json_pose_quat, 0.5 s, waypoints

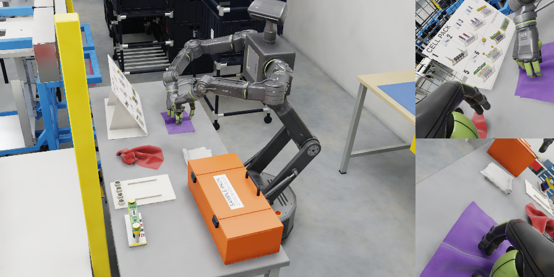R 491 17 16, 1 2 -100, 1 100 2, 35, tips 15 23 124, 24 73 125, 6 72 125, -10 40 66, -21 39 59. L 502 242 178, 2 -3 -100, -72 70 -3, 44, tips 15 -17 124, 24 -76 125, 6 -77 125, -10 -40 66, -22 -39 59. Base. Camera 888 2026 1257, -23 -80 -55, -97 25 3
{"right": {"position": [0.491, 0.017, 0.016], "rotation": [0.004, 0.006, 1.000, 0.010], "gripper": 0.035, "thumb": [0.015, 0.023, 0.124], "index": [0.024, 0.073, 0.125], "middle": [0.006, 0.072, 0.125], "ring": [-0.010, 0.040, 0.066], "little": [-0.021, 0.039, 0.059]}, "left": {"position": [0.502, 0.242, 0.178], "rotation": [0.005, -0.388, 0.921, -0.017], "gripper": 0.044, "thumb": [0.015, -0.017, 0.124], "index": [0.024, -0.076, 0.125], "middle": [0.006, -0.077, 0.125], "ring": [-0.010, -0.040, 0.066], "little": [-0.022, -0.039, 0.059]}, "base": [0.000, 0.000, 0.000]}

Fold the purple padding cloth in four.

{"right": {"position": [0.491, 0.014, 0.010], "rotation": [0.002, 0.006, 1.000, 0.008], "gripper": 0.000, "thumb": [0.017, 0.046, 0.118], "index": [0.023, 0.060, 0.123], "middle": [0.006, 0.060, 0.122], "ring": [-0.010, 0.040, 0.061], "little": [-0.020, 0.040, 0.055]}, "left": {"gripper": 0.045, "thumb": [0.015, -0.018, 0.124], "index": [0.023, -0.076, 0.125], "middle": [0.006, -0.076, 0.125], "ring": [-0.010, -0.041, 0.066], "little": [-0.021, -0.040, 0.059]}}
